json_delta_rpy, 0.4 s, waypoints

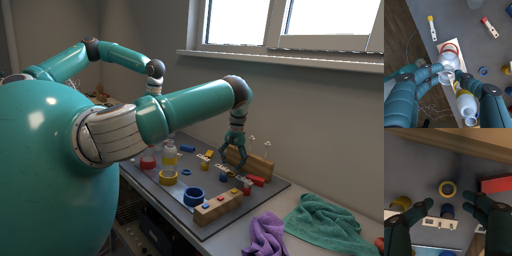R 601 -262 77, 0 -1 -100, 0 -100 1, 50, tips 0 -34 145, 12 33 147, -12 33 146. L 398 33 214, 3 12 -99, 80 -60 -4, 18, tips 0 18 145, 12 -16 146, -12 -18 146. Base. Camera -256 -602 510, 80 52 -31, 57 -82 8

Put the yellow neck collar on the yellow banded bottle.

{"right": {"position": {"x": 0.8, "y": 0.4, "z": -3.0}, "grip": 0.38, "thumb": {"thumb_x": 0.0, "thumb_y": 2.0, "thumb_z": 0.0}, "index": {"index_x": 0.0, "index_y": -2.0, "index_z": 0.0}, "middle": {"middle_x": 0.0, "middle_y": -1.0, "middle_z": 0.0}}, "left": {"position": {"x": 1.8, "y": 2.2, "z": -1.6}, "rotation": {"roll": -0.7, "pitch": 0.2, "yaw": 0.0}, "grip": 0.02, "thumb": {"thumb_x": 0.0, "thumb_y": -11.7, "thumb_z": -4.7}, "index": {"index_x": 0.0, "index_y": 8.8, "index_z": -2.9}, "middle": {"middle_x": 0.0, "middle_y": 9.0, "middle_z": -3.0}}, "base": {"forward": 0.0, "left": 0.1, "turn_left": 0.0}}
